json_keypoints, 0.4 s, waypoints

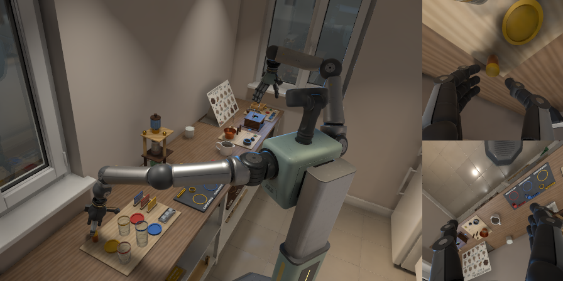R 525 -193 562, 0 0 -100, 0 100 0, 126, tips 0 -75 145, 23 74 147, 0 74 147, -23 74 147. L 420 805 95, 9 24 -97, -94 35 0, 45, tips 0 32 145, 23 -31 147, 0 -31 147, -23 -31 146. Base. Camera -645 906 1198, 72 -47 -52, -50 -86 9
{"right": {"points": [524.9, -193.0, 681.9, 524.6, -266.3, 562.0, 524.6, -120.2, 561.8], "thumb": [0.0, -75.3, 145.1], "index": [23.0, 73.6, 146.7], "middle": [0.0, 73.6, 146.7], "ring": [-23.0, 73.6, 146.7]}, "left": {"points": [409.8, 776.6, 211.3, 389.7, 816.8, 95.3, 450.8, 793.9, 95.2], "thumb": [0.0, 32.1, 144.7], "index": [23.0, -30.6, 146.9], "middle": [0.0, -30.9, 146.7], "ring": [-23.0, -30.5, 146.2]}, "base": [0.0, 0.0, 0.000]}

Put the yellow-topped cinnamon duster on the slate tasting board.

{"right": {"points": [525.1, -193.0, 682.0, 524.7, -266.2, 562.1, 524.8, -120.1, 561.9]}, "left": {"points": [409.2, 773.5, 180.2, 388.6, 814.5, 64.5, 450.2, 791.4, 64.1], "thumb": [0.0, 32.5, 144.7], "index": [23.0, -30.8, 146.9], "middle": [0.0, -31.1, 146.7], "ring": [-23.0, -30.7, 146.2]}, "base": [0.1, 0.0, 0.000]}
